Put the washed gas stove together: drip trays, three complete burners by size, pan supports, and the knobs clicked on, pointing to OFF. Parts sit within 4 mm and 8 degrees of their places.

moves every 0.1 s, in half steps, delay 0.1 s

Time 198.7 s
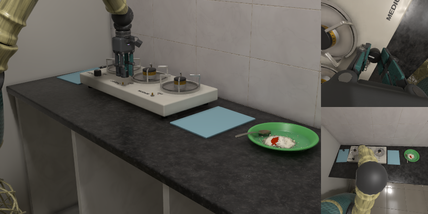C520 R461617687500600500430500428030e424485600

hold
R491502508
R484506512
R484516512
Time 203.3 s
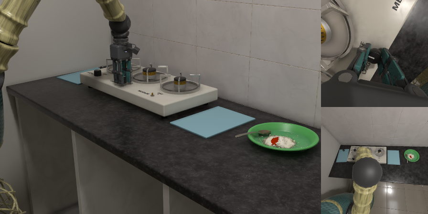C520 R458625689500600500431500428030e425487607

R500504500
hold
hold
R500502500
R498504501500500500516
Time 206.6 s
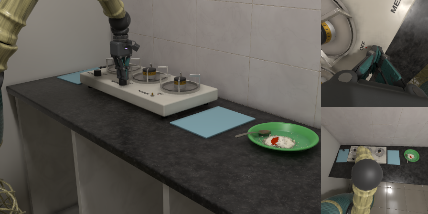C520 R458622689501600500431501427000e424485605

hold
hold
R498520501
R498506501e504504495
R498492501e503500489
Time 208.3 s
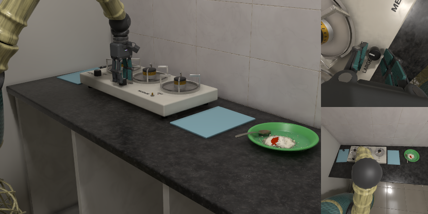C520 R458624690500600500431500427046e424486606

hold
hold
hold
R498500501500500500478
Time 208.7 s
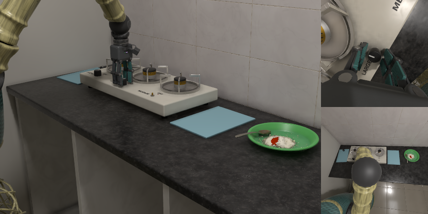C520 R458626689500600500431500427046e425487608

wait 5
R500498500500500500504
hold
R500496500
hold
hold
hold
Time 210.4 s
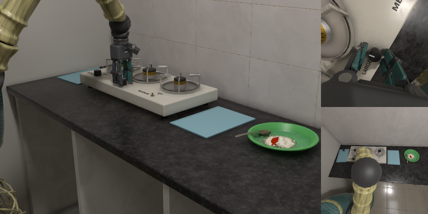C520 R458625689500600500431500428046e424486607

R500470500e497494479
R495446512500498500500e485486478
R488424536500496500503e478484490
R479424565500494500500e477488513
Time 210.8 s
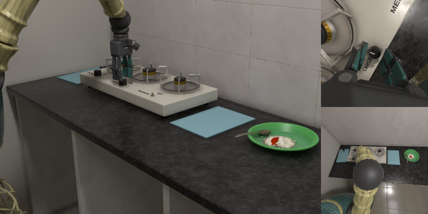C520 R458621690500600500431500427046e423485604

R473440586500492500500e482496540
R469462600500490500500e488506560
R466482607500490500500e493516573
R466494607500490500500
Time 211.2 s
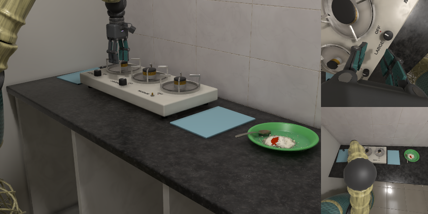C520 R453605707500600500436500423049e419484611

R465498609501488502500
R466500611501488502500e495530584
R465502609502490499500e494534582
R467502608502490499500e490536579
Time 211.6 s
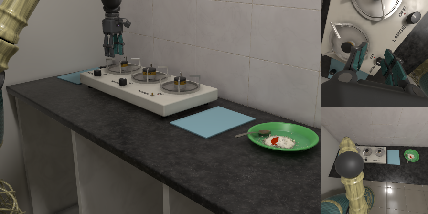C520 R446604730500600499442499418049e418489629

R467500608502488499500e488538580
R465500609502488499500e486542581
R465500609503490501500e484546581
R467508608503490501500e483552583
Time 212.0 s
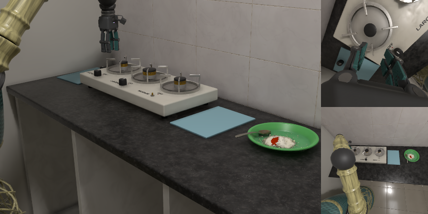C520 R438604754500600499449500414049e415498647

R468518606502490499500e484558585
R469534600500490500500e486566584
R471550595502490499500e485574582
R472564592502490499500e484582581
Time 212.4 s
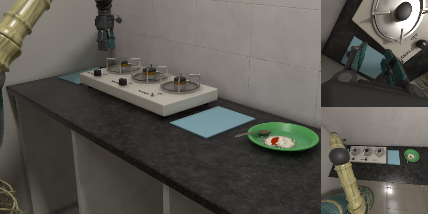C520 R432607774500600499455499411049e412511665

R474568588502492499500
R474568588502492499500
R473568586502492499500e480600574
R476560576502492499500e492600560
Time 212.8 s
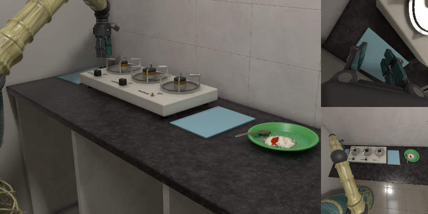C520 R426622796500600499462499408049e407530683

R484546557502494499500e498584540
R492528534
R498512513502498499500
hold
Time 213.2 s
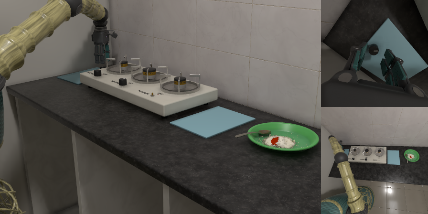C520 R422632809500600499466499406049e405548693

hold
hold
hold
R500510500
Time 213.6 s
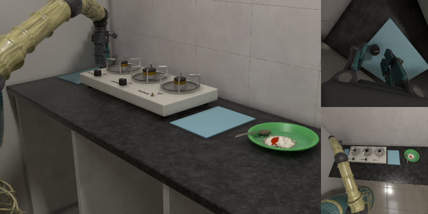C520 R422632809500600500466500406049e405548693

R500522500
R500534500
R500538500
R500534500
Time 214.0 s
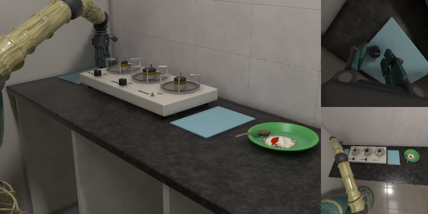C520 R422637809500600500466500406049e406550694

R500526500
R500514500
hold
hold
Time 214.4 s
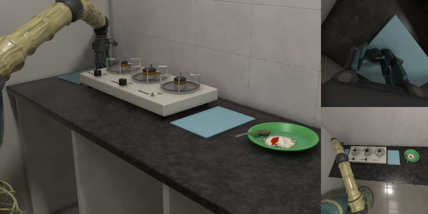C520 R422642809500600500466500406049e406552695

hold
hold
R500500500500500500475
hold
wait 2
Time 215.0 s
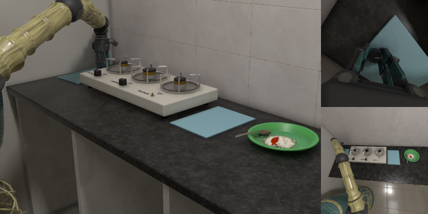C520 R422642809500600500466500406031e406552695

R499488498
R501468497
R507442484500494500500
R517426458500482500500e527430455
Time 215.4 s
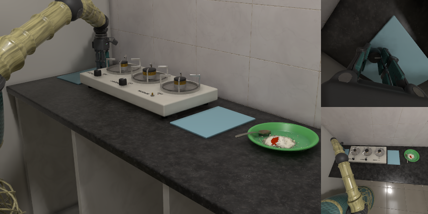C520 R422639809500600500466500406031e406550694

R526416437500474500500e541412435
R531418425501470502500
R534422423498468501500
R533424421498466501500
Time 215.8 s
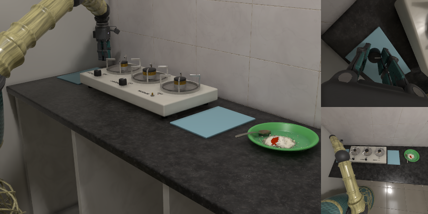C520 R426625800501600501479501402031e413533682

R532426419498466501500e544436420
R536430417498466501500
R537446415498464501500
R537468412498462501500
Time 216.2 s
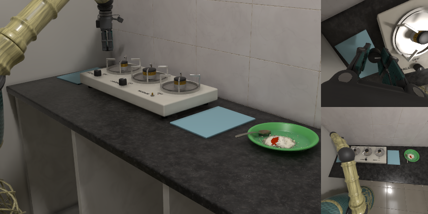C520 R434607780500600501507501400031e421518665

R538486409498460501500e556472416
R540498408498462501500e558484416
R542500407498462501500e555486414
R538500409498462501500e550490414
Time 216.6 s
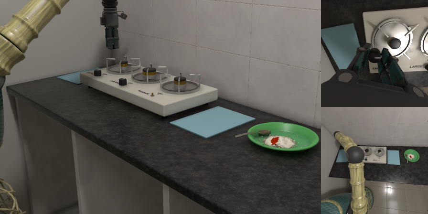C520 R442603761500600501535501406031e432511646

R538500409498460501500e547492413
R538500409500462500500e545496413
R539500411500462500500e544500411
R538500409498462501500e542506412
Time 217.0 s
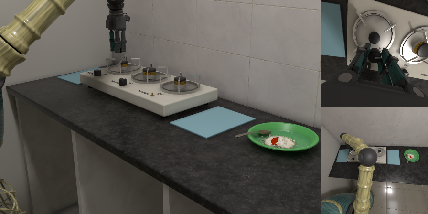C520 R451603741500600501560501420031e442509627

R538500409498462501500e539508411
R539500411499462498500e535510409
R538498409499462498500e533514408
R538498409498462501500e530518407
